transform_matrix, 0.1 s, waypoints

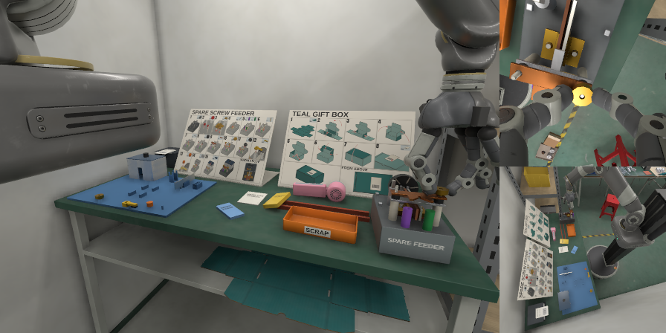R 489 -468 954, 0 0 -100, 33 -95 0, 19, tips 0 -23 175, 30 96 176, 0 19 178, -30 95 176. Base. Camera -98 -325 1130, 87 40 -27, 42 -91 -1
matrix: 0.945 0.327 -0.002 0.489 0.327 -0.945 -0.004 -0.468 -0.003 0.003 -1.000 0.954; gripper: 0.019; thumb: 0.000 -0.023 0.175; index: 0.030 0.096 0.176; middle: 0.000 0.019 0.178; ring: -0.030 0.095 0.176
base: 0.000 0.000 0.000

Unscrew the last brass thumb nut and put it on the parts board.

matrix: 0.690 0.724 0.000 0.489 0.724 -0.690 0.001 -0.469 0.001 -0.001 -1.000 0.954; gripper: 0.004; thumb: 0.000 -0.012 0.172; index: 0.030 0.095 0.176; middle: 0.000 0.003 0.172; ring: -0.030 0.096 0.176
